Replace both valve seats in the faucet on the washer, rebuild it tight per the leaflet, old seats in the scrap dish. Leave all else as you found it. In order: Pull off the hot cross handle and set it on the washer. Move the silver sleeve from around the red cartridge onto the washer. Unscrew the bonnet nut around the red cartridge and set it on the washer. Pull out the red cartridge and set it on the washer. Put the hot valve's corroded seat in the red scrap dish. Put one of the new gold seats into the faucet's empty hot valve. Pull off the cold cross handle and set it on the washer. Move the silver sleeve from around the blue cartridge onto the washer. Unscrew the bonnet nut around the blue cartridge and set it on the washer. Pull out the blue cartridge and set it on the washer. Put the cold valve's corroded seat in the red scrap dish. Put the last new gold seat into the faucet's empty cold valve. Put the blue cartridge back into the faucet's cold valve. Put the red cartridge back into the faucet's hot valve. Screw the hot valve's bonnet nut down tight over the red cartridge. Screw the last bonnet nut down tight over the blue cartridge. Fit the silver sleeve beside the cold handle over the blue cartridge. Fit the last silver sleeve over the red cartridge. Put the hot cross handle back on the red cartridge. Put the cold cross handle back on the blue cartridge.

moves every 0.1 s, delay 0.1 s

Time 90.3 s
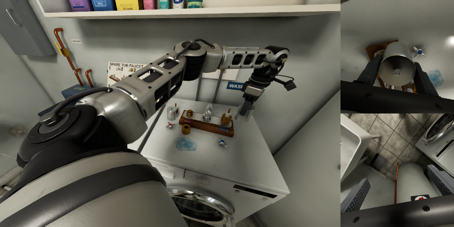C538 R609519210500600500442500581110e576484149 L582579348500600501428500431057e511522334 E555538

L510541473500506500500
L507544479500507499500
L504541487500507499500
L502535494500506500500
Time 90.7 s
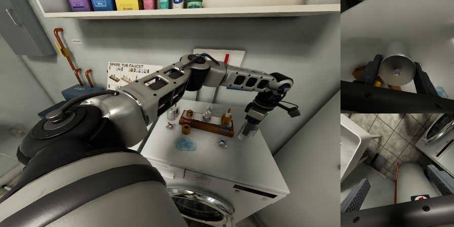C538 R609519210500600500442500581110e576484149 L586597337500600500421500438057e515529332 E555538

L501527498
L500520500500501500500
L500513500
L500508500
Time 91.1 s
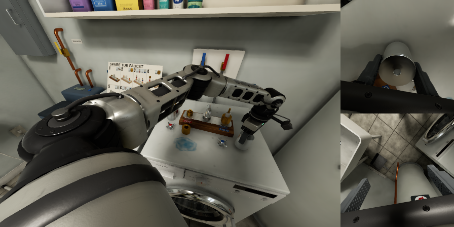C538 R609519210500600500442500581110e576484149 L586608336500600500419500442057e516536331 E555538

hold
hold
hold
L500501500500500500515
hold
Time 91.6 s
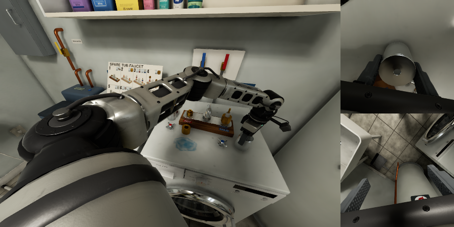C538 R609519210500600500442500581110e576484149 L586610336500600500419500442057e517537331 E555538

hold
hold
L500494500
L500485500
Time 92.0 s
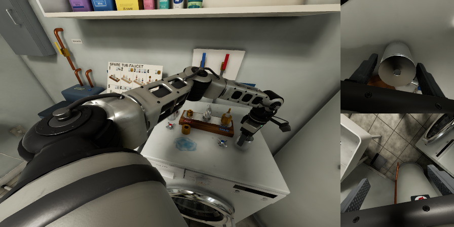C538 R609519210500600500442500581110e576484149 L586610336500600500419500442072e517537331 E555538

L500475502500501500500
L498469505500504500500
L495465513500506500500
L492463524499507500500
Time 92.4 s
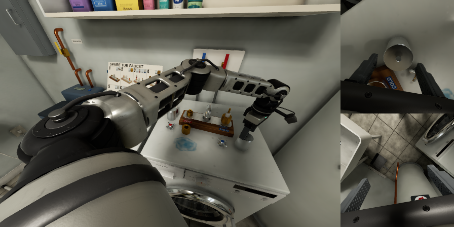C538 R609519210500600500442500581110e576484149 L586598337500600500416500445072e515532332 E555538

L489467533499506500491
L487474539500506500500
L485481542500506500500
L485488544500506500500
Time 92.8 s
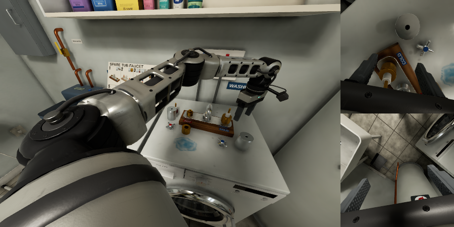C538 R609519210500600500442500581110e576484149 L582586350500600500412500452072e511527335 E555538

L487495538501506500500
L491501526501507500500
L495503514500505501500
L499502505500502501500
